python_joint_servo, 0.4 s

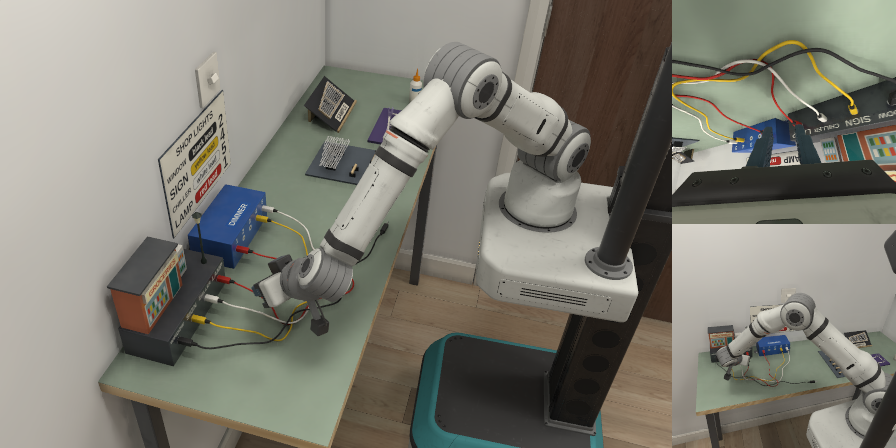R joints -53 47 92 118 -58 -49, 556 373 86, 62 -42 -66, 58 82 2, 29. Torso joints 495. Camera 233 1211 971, 17 -75 -64, -97 -23 1
arm.servo_j([-0.917, 0.820, 1.611, 2.064, -1.012, -0.853])
arm.gripper.move(0.029)
torso.move(0.495)

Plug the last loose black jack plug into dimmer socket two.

arm.servo_j([-0.877, 0.748, 1.768, 2.208, -1.114, -0.677])
